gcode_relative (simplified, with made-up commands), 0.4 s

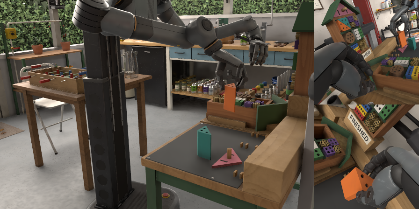R 536 -211 191, 0 0 -100, 97 24 0, 31, tips 17 22 123, 26 70 125, 6 70 125, -13 41 61. L 570 204 211, -7 -53 -85, -52 74 -42, 10, tips 17 -34 123, 25 -60 124, 6 -60 125, -14 -60 121. Base. Camera 702 -1224 441, -38 88 -29, 92 39 -3

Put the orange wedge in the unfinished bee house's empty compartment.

T1 G91 G1 X13.4 Y39.6 Z1.4 A0.1 B0.3 C-16.0 S16.7
T2 G91 G1 X0.0 Y0.0 Z0.0 A0.0 B0.0 C0.0 S9.5
